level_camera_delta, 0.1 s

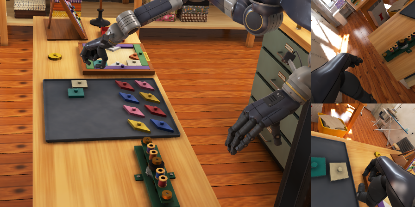R -155 766 1601, -5 100 2, -89 -5 45, 10, tips 18 29 107, 17 65 108, 6 44 74, -10 40 66, -21 39 59. L 281 576 890, 0 100 0, 97 0 23, 96, tips 15 12 123, 21 -106 124, 4 -106 125, -13 -107 122, -28 -104 102. Base. Camera 827, 5 49 87, 99 -10 0

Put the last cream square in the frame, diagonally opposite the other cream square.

R470507468500510501499t500500500i500500500m500500500r500500500l500500499 L500500500500500500500 B500500500
